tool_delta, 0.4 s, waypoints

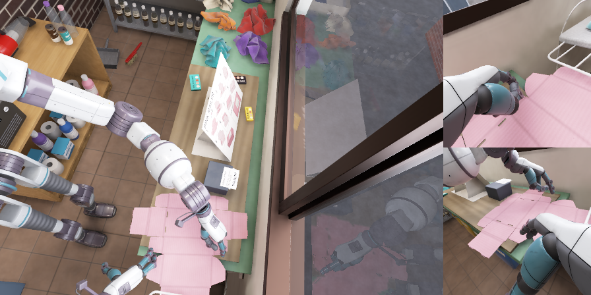R -237 1068 35, -24 78 57, 96 10 27, 119, tips 22 -24 146, 30 141 147, 6 141 148. L 60 1075 105, -15 96 -23, -88 -2 47, 0, tips 45 -96 117, 40 -136 150, 7 -50 80. Base. Camera 1949, 10 90 43, 99 -11 0

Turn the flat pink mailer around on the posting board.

R500500500500500500500t499499500i500500500m500500499 L506496498490502488500t500500500i500500499m500500500 B500500500
